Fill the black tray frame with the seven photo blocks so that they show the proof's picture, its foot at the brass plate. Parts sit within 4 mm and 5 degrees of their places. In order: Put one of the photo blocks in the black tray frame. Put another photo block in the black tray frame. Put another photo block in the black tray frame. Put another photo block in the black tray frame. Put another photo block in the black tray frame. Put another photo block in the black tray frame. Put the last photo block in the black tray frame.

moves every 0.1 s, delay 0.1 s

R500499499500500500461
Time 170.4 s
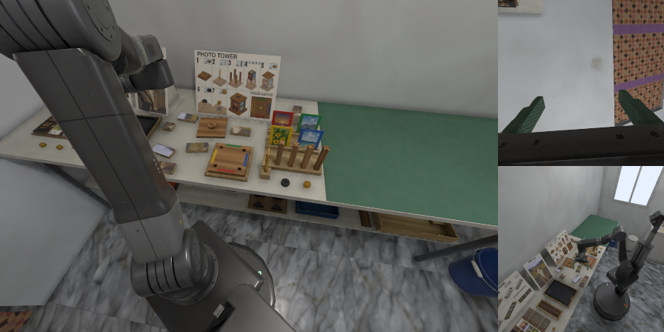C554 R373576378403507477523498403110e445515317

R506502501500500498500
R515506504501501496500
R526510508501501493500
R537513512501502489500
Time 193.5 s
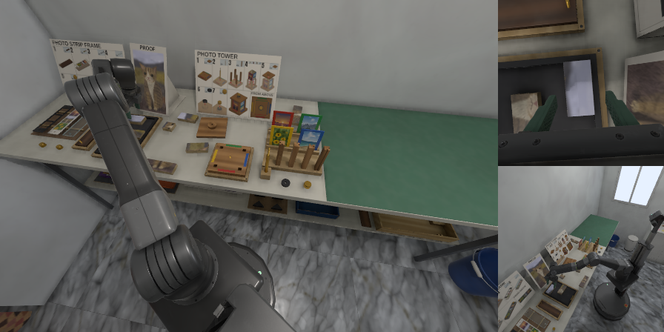C554 R358644446467594506518500598071e409563356

R550486502500502500500
R550489501500502500500
R551492501500502500500
R551494501500502500500
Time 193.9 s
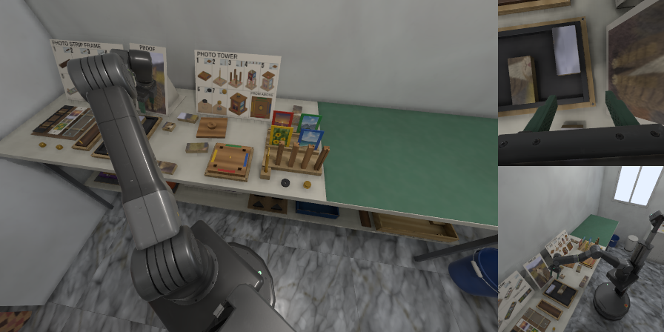C554 R380639447466594507521500598071e421553356

R551496502
R551498502500502500500
R551499501501502501500
R551499501501502501500
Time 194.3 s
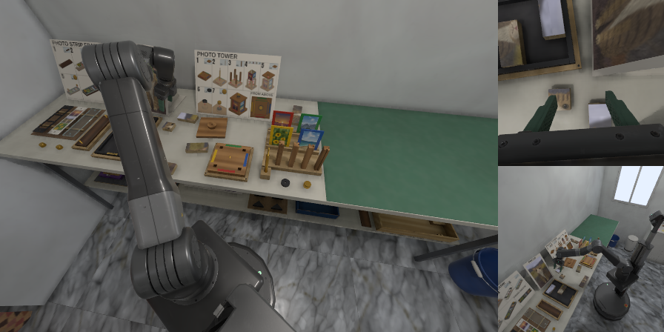C554 R403638448465593508524500597071e433548356

R548500501500502500500
R543501501
R533501501500501500500
R522501500
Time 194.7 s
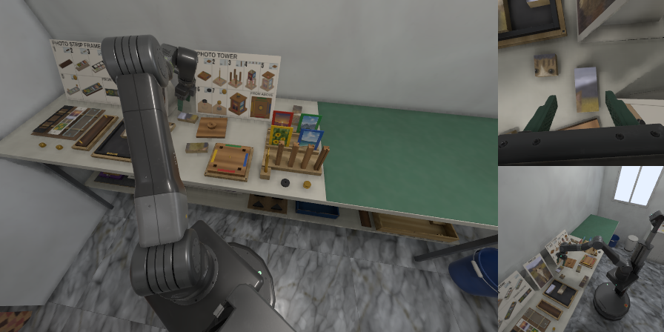C554 R423638449465593509526500597071e442547357

R511500499
hold
hold
hold
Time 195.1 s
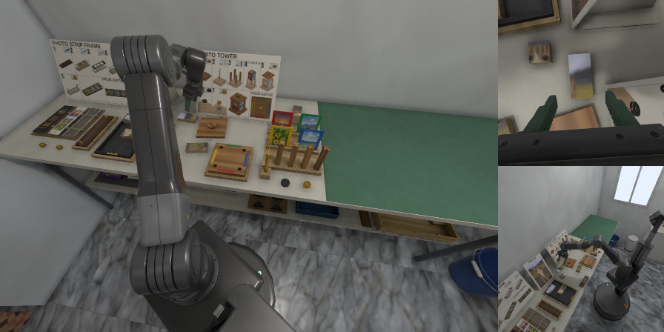C554 R427639449465593510526500596071e443547357

R497508500
R493518501
R490526501
R489528501500501500500
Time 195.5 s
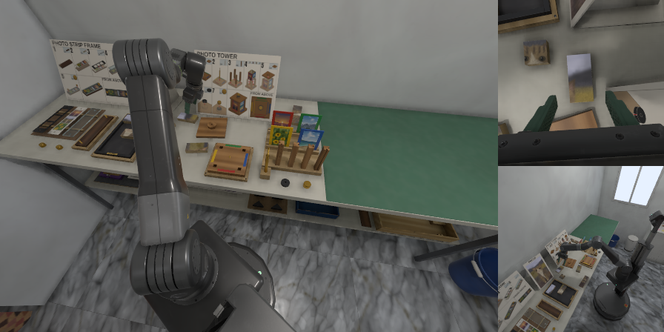C554 R425646450465593510527500596071e442551359

R490525501
R492521500
R494516500
R495514500
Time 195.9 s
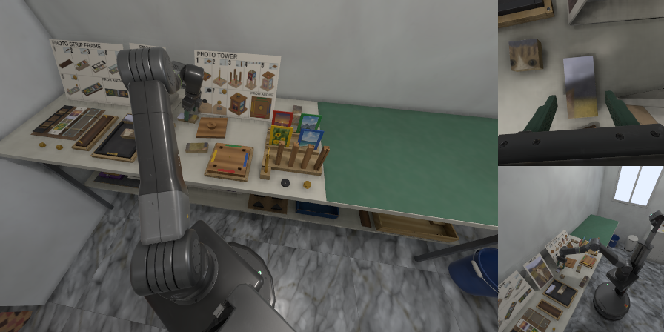C554 R421656451465593510527500596071e439556363

R497507500
R499501499
hold
hold
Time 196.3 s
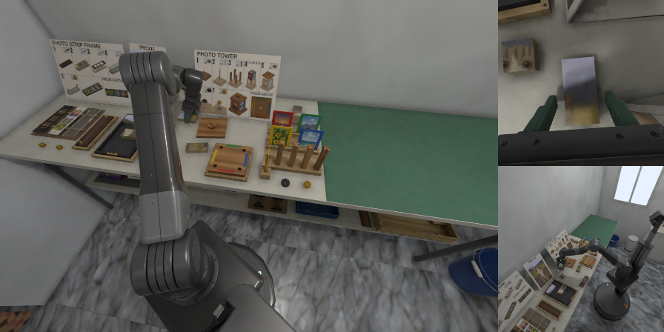C554 R420658451465593510527500596071e439558363

R500499499500500500469
hold
hold
hold
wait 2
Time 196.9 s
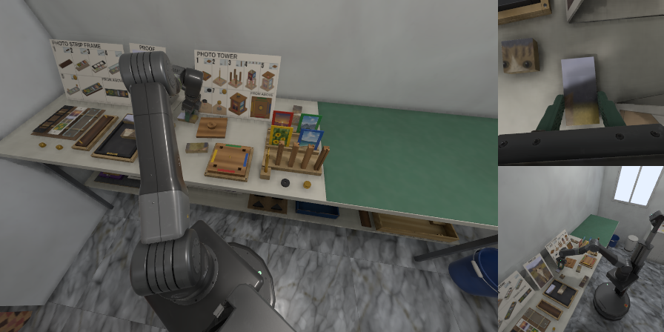C554 R420659451465593510527500596048e439558363

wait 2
R500489499
R499477498500501500500
R492467496500506499500
R483463493499513498500
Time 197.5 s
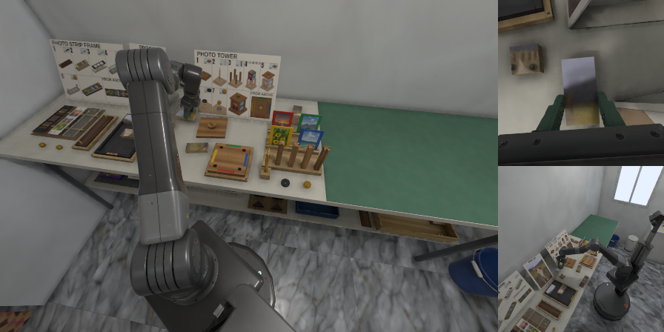C554 R418650450466593511531500595048e438553360

R473469489498521497500
R466478487498527496500
R463486486499529497500
R462490486499530498500
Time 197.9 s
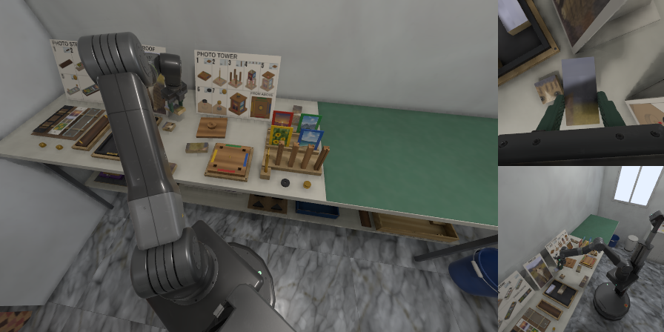C554 R405640446476595520564500577048e429544351

R463494486500530499500
R463496486501530499500
R463498485501530499500
R462500485502530500500
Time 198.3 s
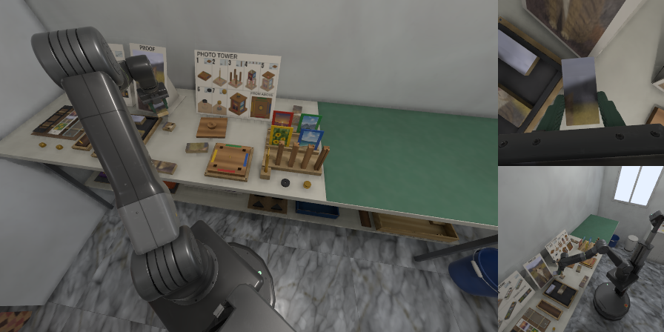C554 R388638440489595528592498540048e417541344

R462503485503531501500
R463506486503530501500
R467513487503527501500
R472519489504523502500
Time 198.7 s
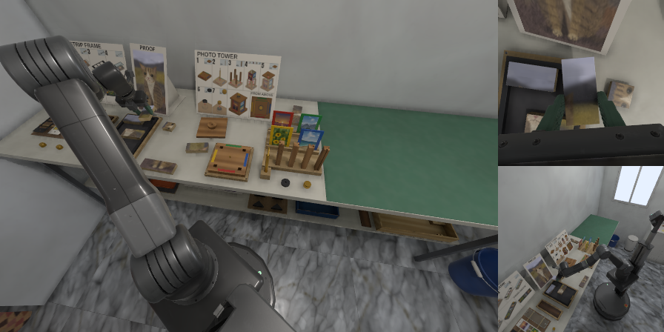C554 R372642435503594534600498496048e405545340

R483520492503514501500
R494517496501505501500
R500509499
R501502499
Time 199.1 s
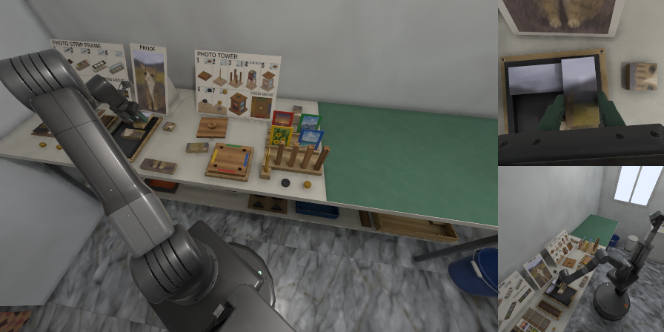C554 R367650433506593536599500483048e401549340

hold
R500499499500501500500
hold
hold
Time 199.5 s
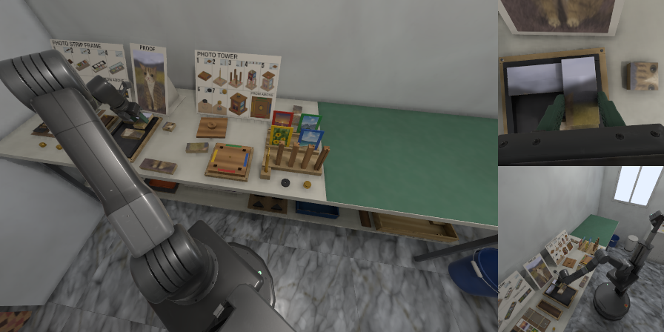C554 R367650433506593535598500483048e401549341

R500501499501500500500
R500504499
R500505499
R500505499
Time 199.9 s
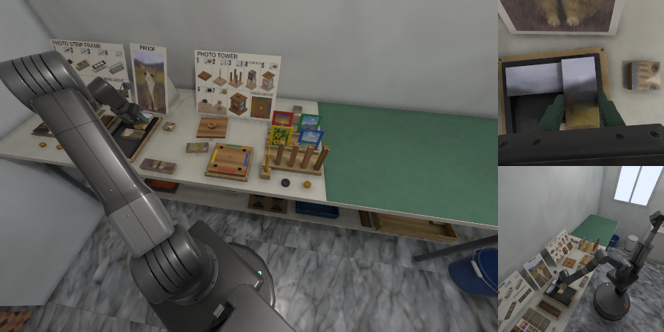C554 R367651433506593536598500482048e400550341

R500504498
R500504498
R500504498
R501505499
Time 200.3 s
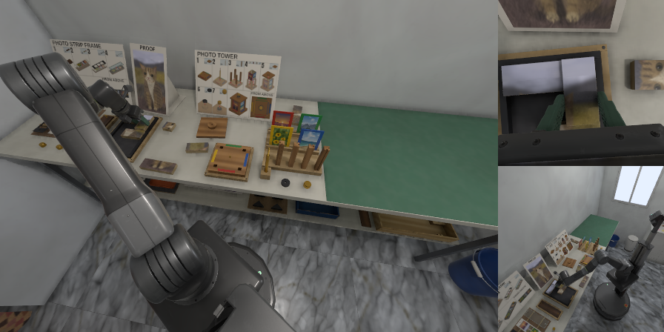C554 R367654432506593536598500483048e400551341

R501504499
R501504499
R501502499
hold
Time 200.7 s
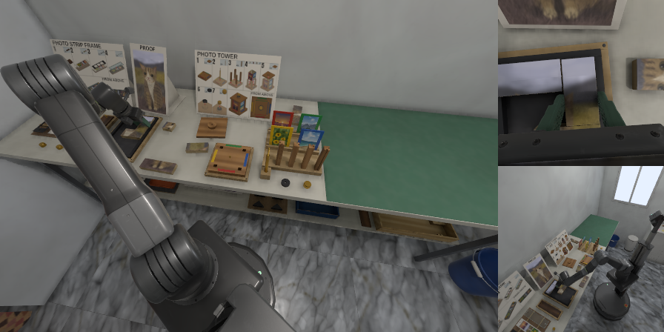C554 R367656433506593536598500483048e399552342

hold
R501499499500500500510
R501499499500500500509
hold
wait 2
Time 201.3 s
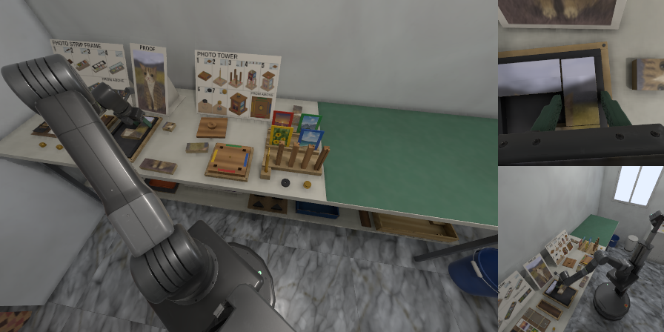C554 R368656433506593536598500483057e400552342

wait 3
R500488499
R503477498500502500514
R517471491500509501500
R532471483499517503500
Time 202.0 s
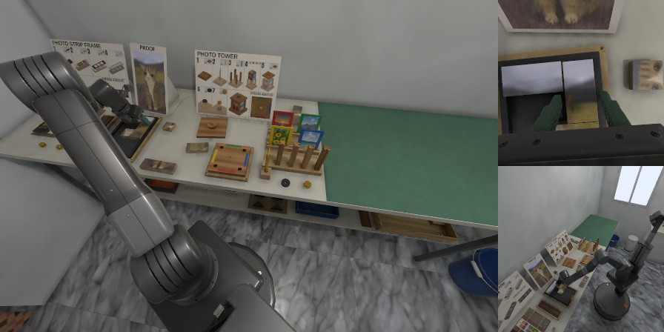C554 R369650432507593536598500480057e402547339

R541475478499522504500
R547482475498526504500
R549488474498528504500
R550492474498528503500
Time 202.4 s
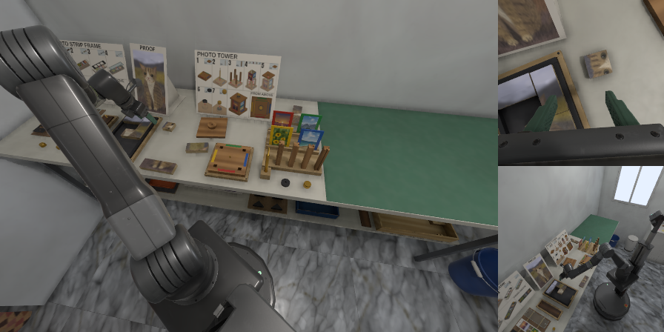C554 R387640422513594530584506447071e413534333

R550495473497528501500
R550497472497529500500
R550499472497530499500
R551500472497529498500
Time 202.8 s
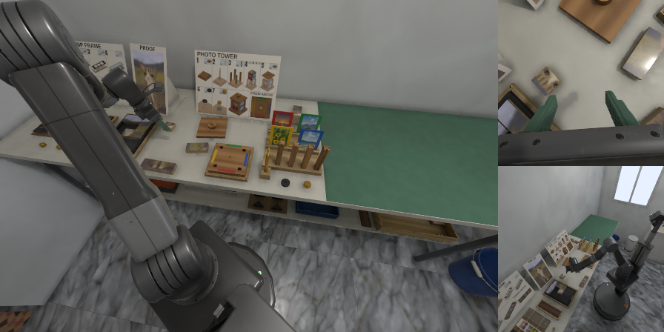C554 R409638411522596519553505416071e422527329

R549501473498528497500
R544501475498526496500
R533501481499519497500
R522501487499513497500
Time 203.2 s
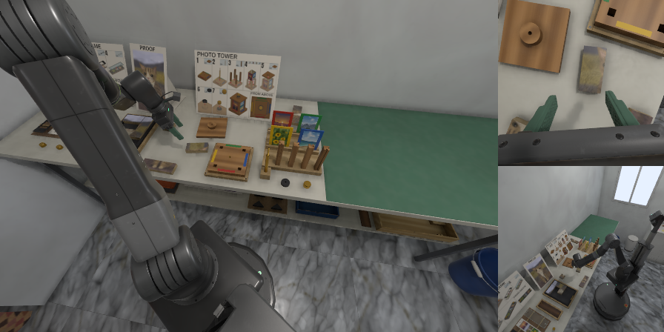C554 R429639400531595505516501401071e428524327

R512500492499507498500
hold
hold
hold
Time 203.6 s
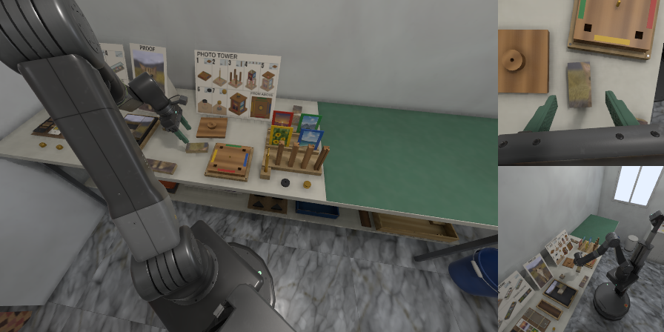C554 R434639397533594502507500400071e429524328

R504509500
R509518501501501500500
R512525501501502500500
R514528501500503500500
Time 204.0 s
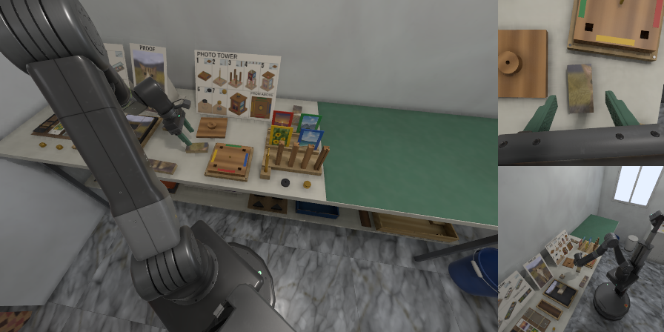C554 R437647398533594502506500400071e429527332

R513526501
R510520500
R508516499
R508513498
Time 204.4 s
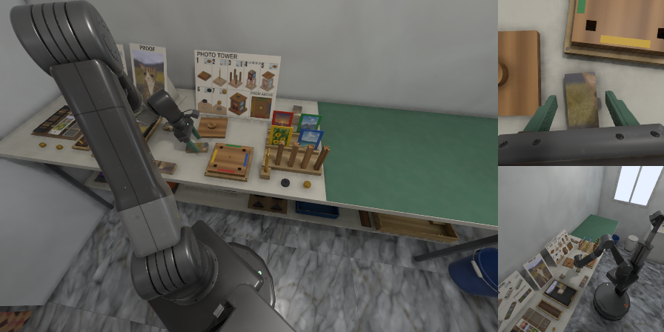C554 R442657399533594501504500400071e429532338

R505507499
hold
hold
hold
R500499498501500500469
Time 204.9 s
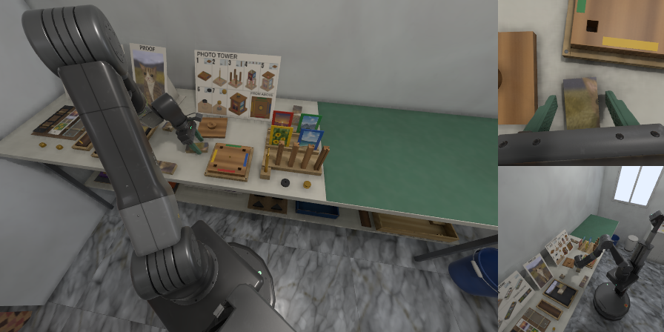C554 R443659399533594501504500400071e429533339

hold
hold
R500499499
hold
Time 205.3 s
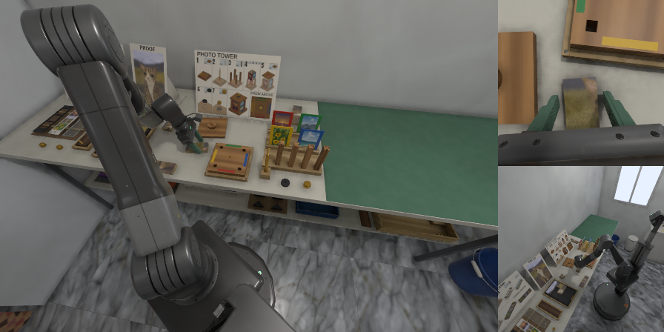C554 R443659399533594502504501400048e429532339

hold
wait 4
R500489499
R498478499
R491469501500497501500
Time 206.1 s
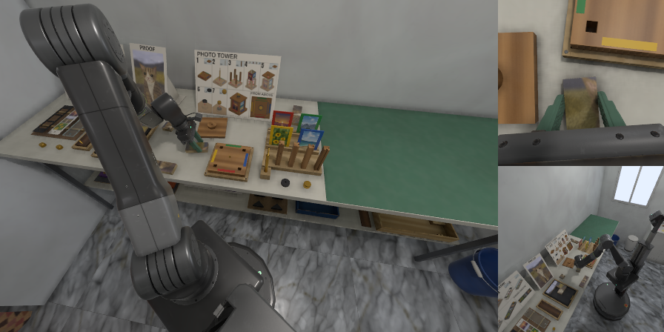C554 R443656399533594502504501400048e430530336

R481465505500493502500
R470471510501488503500
R461480512502485503500
R457487513503483503500
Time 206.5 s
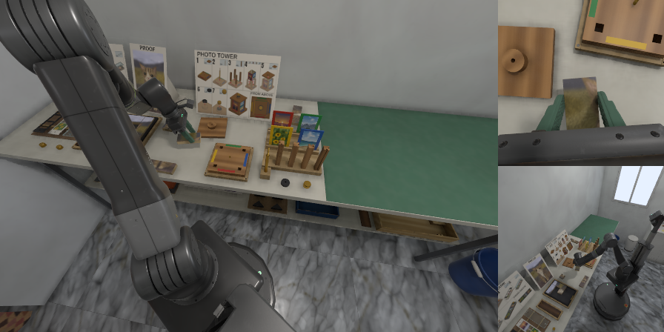C554 R433643402529595507517502402048e428526330

R457492514503483503500
R457493514503483503500
R457494513503483503500
R457494513503483502500
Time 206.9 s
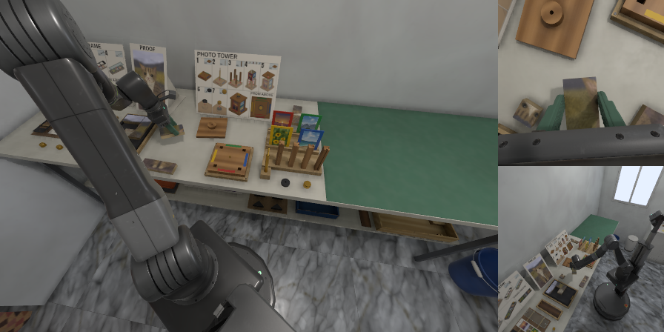C554 R413639409522596518542507410048e422527329

R457495514503483501500
R456496514502482500500
R455496513502482500500
R455498513502483499500
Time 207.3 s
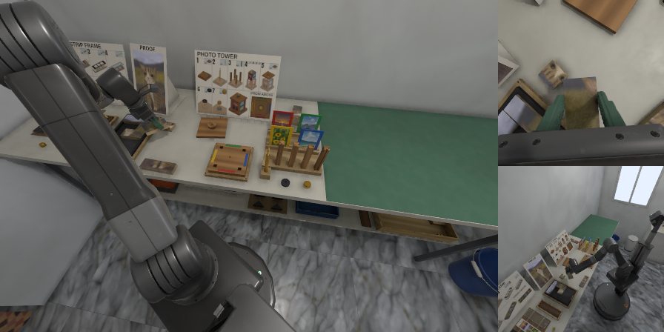C554 R394638415516595526565510425048e414532330

R455499513501483499500
R455500513500483498500
R456501513500483498500
R455502513500482497500
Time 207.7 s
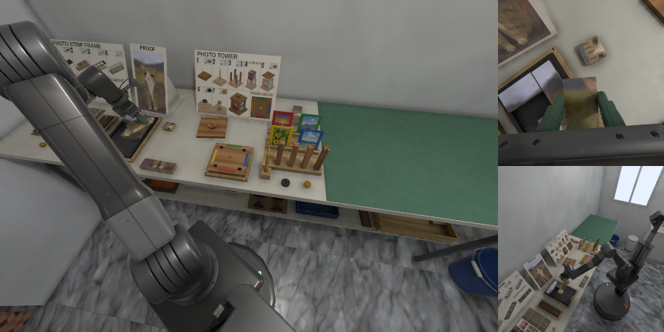C554 R374638422511595530583508444048e404540333

R456503513500483497500
R455505513500483497500
R456507513500483497500
R460513511500485497500
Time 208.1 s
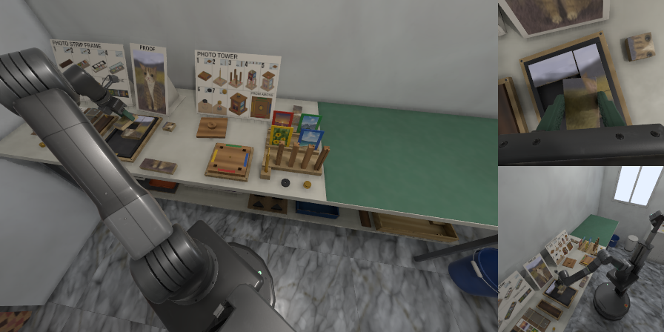C554 R354640428508594532595503468048e394553337

R468518509500487498500
R481519506500492499500
R493516502
R499509500
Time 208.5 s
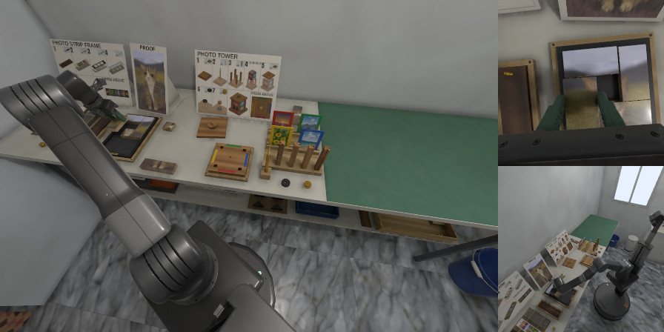C554 R342648432506594532599500483048e388563340

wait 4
R501499499
hold
R501499499
hold
R501499499
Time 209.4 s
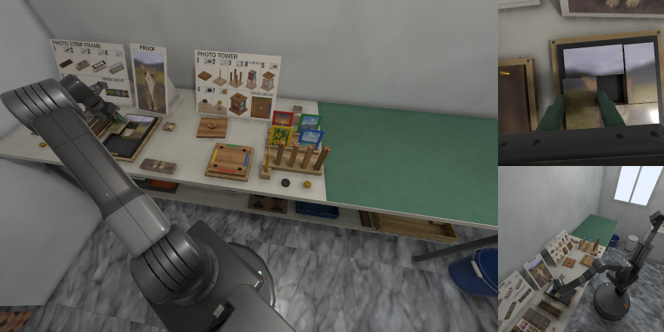C554 R342650432505594532599500483048e388564341

hold
R501500499
R501503499501499500500
R501505499
R501505499
R501504499
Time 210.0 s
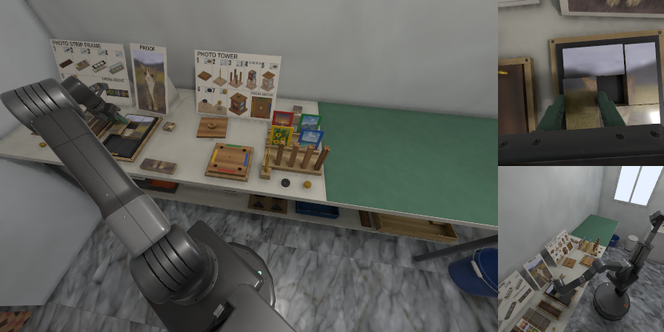C554 R342652432505594533599500484048e387564341

R501504499
R501505499
R500505499
R500504499
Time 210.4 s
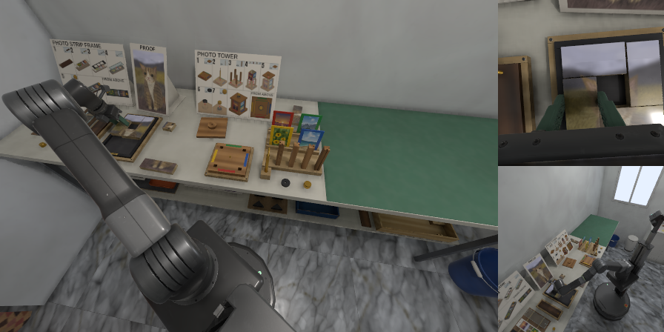C554 R342654432505594533599500484048e387565341

R499504499
R500503499
hold
hold
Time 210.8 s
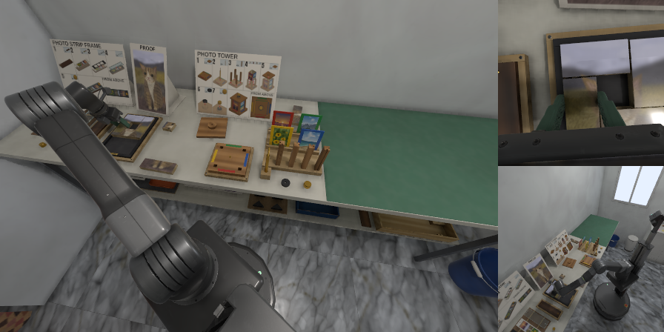C554 R342656432505594533599500484048e387566341

R500500500500500500510
R500500500500500500509
hold
hold
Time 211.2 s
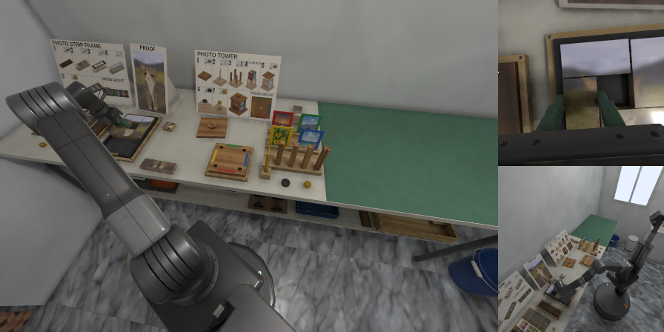C554 R342656432505594533599500484049e387566342

hold
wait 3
R501489499
R503478497500499500514
R514471487500492500500
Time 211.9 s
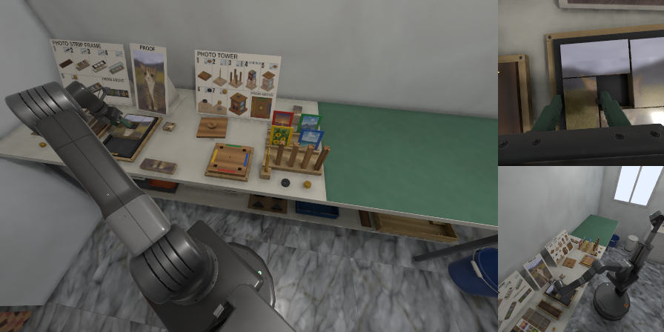C554 R342653432505594533599500484057e388563340

R526472477499485499500
R534477470498480499500
R537485467498477499500
R539489466498476499500
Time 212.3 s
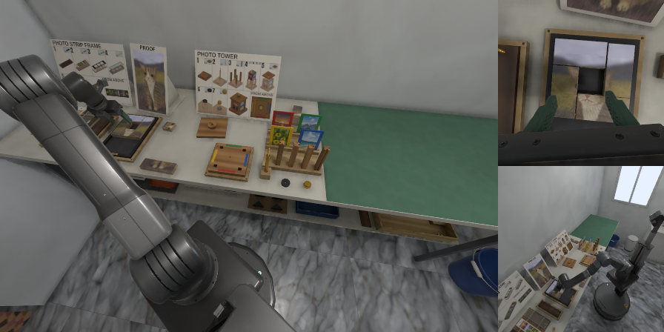C554 R353643422498595532600499509071e400542332

R539491465499476500500
R539493464499476500500
R540494464499476499500
R540496464499475499500
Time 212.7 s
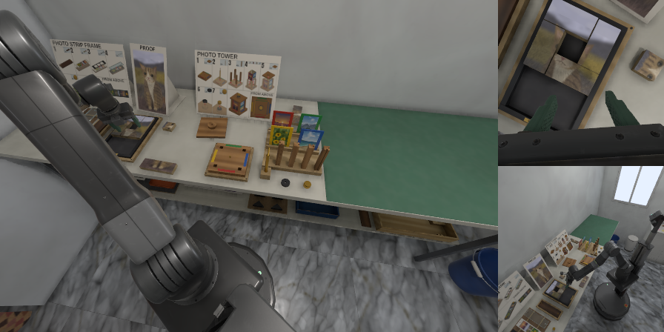C554 R371639406487595528589500545071e414527322

R541498464499475499500
R540499463499475499500
R540499463499475500500
R540500464499475500500
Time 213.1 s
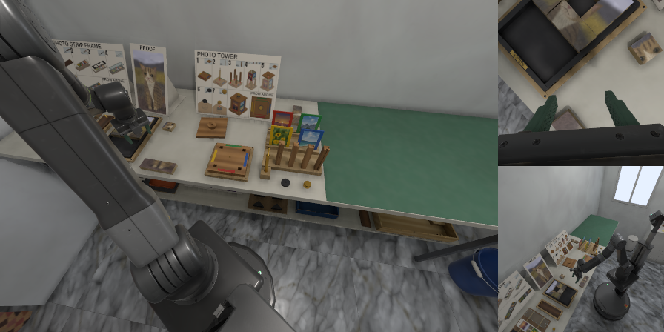C554 R388639390478595520566499575071e427518314

R540501464499476500500
R538502465500477501500
R535502468500478501500
R527502476500483501500
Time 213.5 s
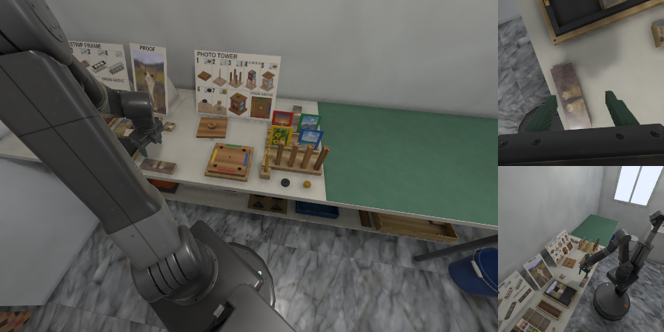C554 R405639375471595511535500594071e437513308

R518502484500489501500
R509501491500494500500
hold
hold
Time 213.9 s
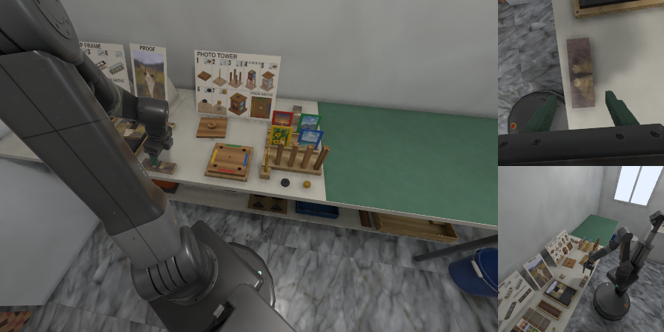C554 R412640369468595507521500598071e440512307

hold
hold
hold
R499500500
hold
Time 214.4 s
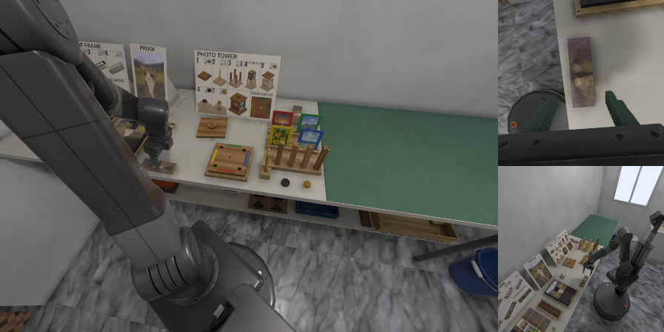C554 R412640369469595507521500598071e439512307

hold
hold
R495508500
R489517502
R485524504
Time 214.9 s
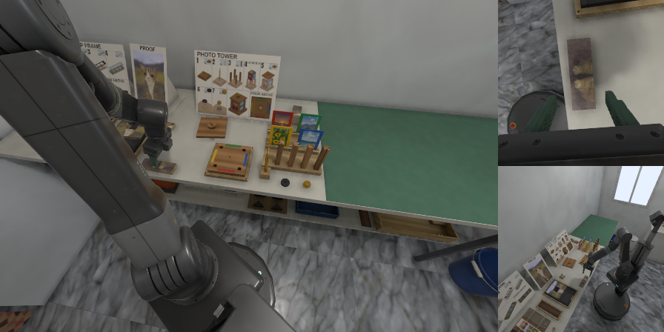C554 R409644370469595507521500598071e437514310

R483527504
R485525503
R488519502500500500500
R490515501
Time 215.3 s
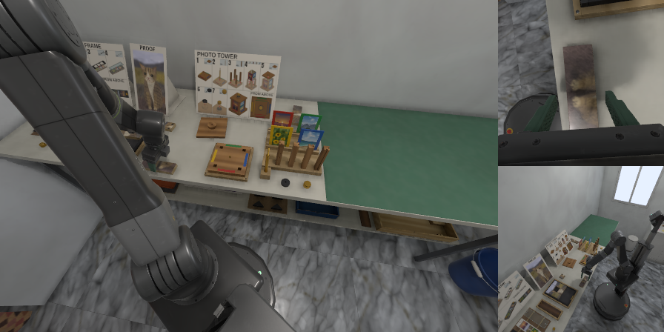C554 R403655371469595506521500598071e430519320

R492513501
R495507500
R499501499
hold
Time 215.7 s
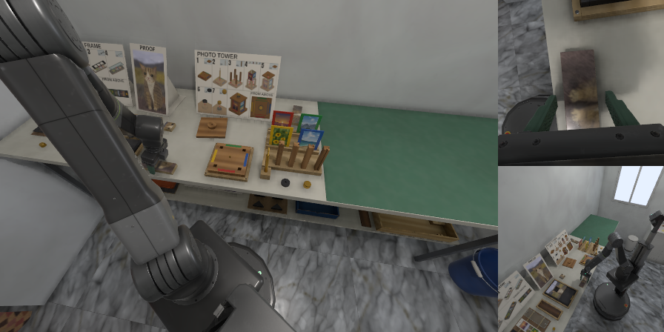C554 R400659372469595506521500598071e427522322

hold
R500500499500500500469
hold
hold
hold
